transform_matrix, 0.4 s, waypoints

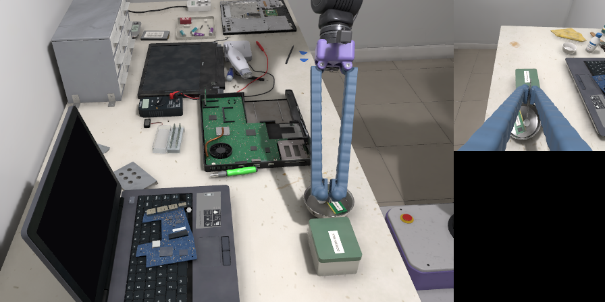R 695 375 97, 12 68 -72, 98 -18 -1, 2. Camera 930 1051 748, -3 -78 -62, -100 6 -2
matrix: 0.132 0.984 0.116 0.695 0.708 -0.176 0.684 0.375 0.694 -0.008 -0.720 0.097; gripper: 0.002

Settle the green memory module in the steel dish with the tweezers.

matrix: 0.132 0.985 0.115 0.688 0.708 -0.174 0.685 0.372 0.694 -0.009 -0.720 0.097; gripper: 0.000
